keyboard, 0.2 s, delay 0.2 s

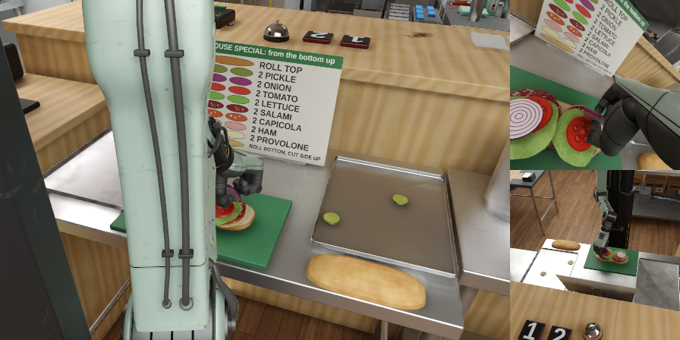R -26 548 719, 2 100 3, 61 -4 79, 0, tips 22 41 129, 25 62 131, 8 53 85, -13 49 76. Base. Camera 609, 2 54 84, 100 -4 0

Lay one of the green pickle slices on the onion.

> a4 r4 s5 k4 j3 z36 thumb -1 -5 1 index -1 7 0 middle 0 0 2 ring 0 0 1
